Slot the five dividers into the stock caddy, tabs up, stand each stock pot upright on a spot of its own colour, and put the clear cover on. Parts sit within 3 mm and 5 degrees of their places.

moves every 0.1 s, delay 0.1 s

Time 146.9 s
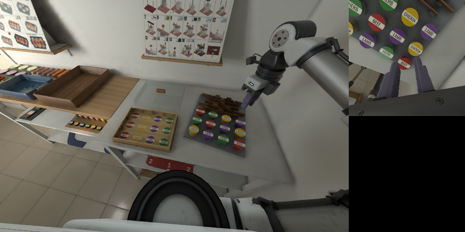C549 R573583338500600500588500547017e588548251

R507528534501480500500e499505528
R506528534501481500500e501514528
R506528534501481500500e501519529
R507528534501480499500e499518530
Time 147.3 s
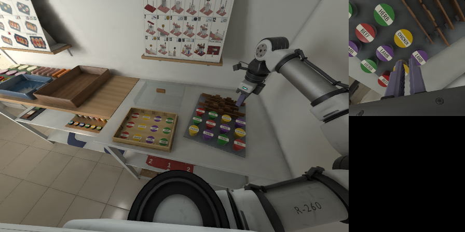C549 R576595352499600500571501570009e588551263

R507529534501480499500e497517530
R506528534500481500500e495515530
R506526532500483500500
R505520525501487500500
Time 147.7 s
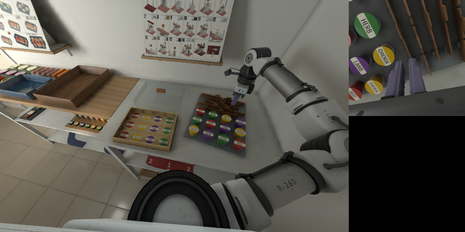C549 R578607366499600499548501588009e587558276

R503513516501491499500
R502506507501495499500
hold
R500500500
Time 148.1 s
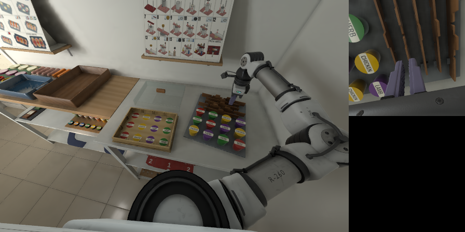C549 R580612372500600500537500593009e585562283

hold
hold
R499506501
R499513502
R499520502
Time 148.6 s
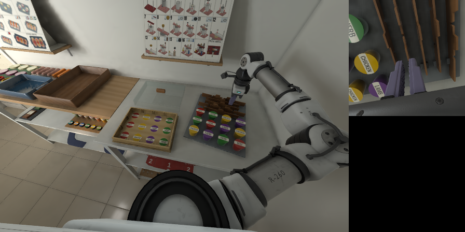C549 R579613372500600500538500593009e585563283

R500522501
R500519500e501508501
R500514500e501504498
R500508500
